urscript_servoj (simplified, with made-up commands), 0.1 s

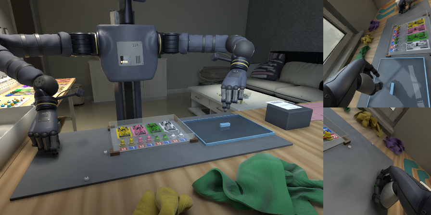R joints 93 72 -120 121 37 -48 73, 486 -310 4, 0 0 -100, 100 0 0, 0, tips 18 35 106, 21 54 108, 7 44 67, -10 40 60, -21 40 54. L joints 86 69 -90 103 100 -51 -20, 528 277 105, 0 0 -100, -64 77 0, 7, tips 15 -31 125, 16 -63 126, 6 -43 74, -10 -40 66, -21 -39 59. Torso joints 550. Base. Camera 1110 -147 324, -91 28 -30, 29 96 -2
right: servoj([1.6257, 1.2555, -2.0926, 2.1042, 0.6532, -0.8415, 1.2744])
right: rq_move(255)
right: set_thumb([0.018, 0.035, 0.106])
right: set_index([0.021, 0.054, 0.108])
right: set_middle([0.007, 0.044, 0.067])
right: set_ring([-0.010, 0.040, 0.060])
right: set_little([-0.021, 0.040, 0.054])
left: servoj([1.5012, 1.2031, -1.5778, 1.8024, 1.7465, -0.8905, -0.3549])
left: rq_move(236)
left: set_thumb([0.015, -0.031, 0.125])
left: set_index([0.016, -0.063, 0.126])
left: set_middle([0.006, -0.043, 0.074])
left: set_ring([-0.010, -0.040, 0.066])
left: set_little([-0.021, -0.039, 0.059])
set_torso([0.550])
set_base([0.000, 0.000, 0.0000])

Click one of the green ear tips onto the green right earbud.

right: servoj([1.6361, 1.2606, -2.0890, 2.1104, 0.6684, -0.8486, 1.2618])
right: set_thumb([0.019, 0.042, 0.103])
right: set_index([0.021, 0.048, 0.104])
right: set_middle([0.007, 0.044, 0.064])
right: set_ring([-0.010, 0.040, 0.058])
right: set_little([-0.021, 0.041, 0.052])
left: set_thumb([0.014, -0.031, 0.125])
left: set_index([0.016, -0.062, 0.126])
left: set_middle([0.007, -0.043, 0.073])
set_base([0.000, 0.000, 0.0004])
